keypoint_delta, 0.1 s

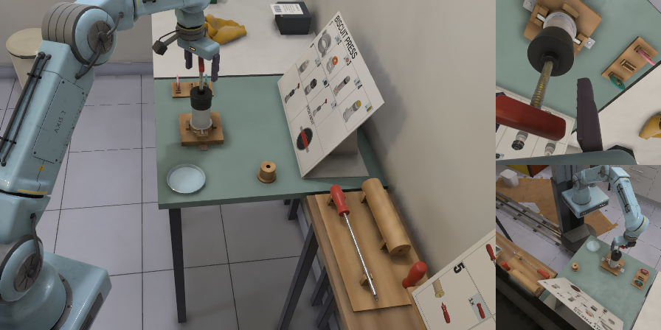R -93 676 960, 0 100 0, -82 0 57, 72. Base. Camera 1690, 6 74 67, 100 -8 0

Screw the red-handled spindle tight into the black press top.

R495499482520500543479500458 B500500500
